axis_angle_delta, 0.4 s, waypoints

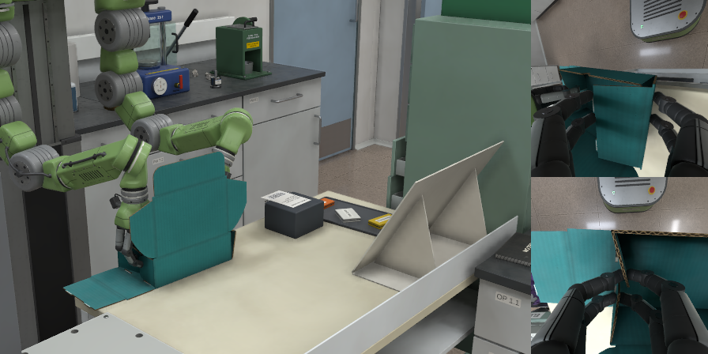R 484 -107 863, 1 0 -100, 2 100 0, 0, tips 19 2 141, 18 16 143, -18 3 141, -18 -11 141. L 468 88 905, -5 -56 -83, 8 83 -56, 82, tips 19 54 147, 18 -44 146, -18 -42 146, -18 54 147. Base. Camera 1729 -1087 1607, -62 71 -33, 75 66 0

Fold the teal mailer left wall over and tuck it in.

right position: 0.0 -0.1 -0.7; rotation: -0.43 0.90 0.06 0.4; thumb: 0.0 0.7 -0.4; index: 0.0 -0.6 -0.1; middle: 0.0 -1.1 -0.6; ring: 0.0 1.1 -0.5
left position: 0.0 -0.2 -1.4; rotation: 0.99 -0.06 -0.10 2.9; gripper: 6.2; thumb: 0.0 -1.1 0.1; index: 0.0 2.1 -0.2; middle: 0.0 1.8 -0.2; ring: 0.0 -1.7 0.0
base: 0.0 0.0 0.0
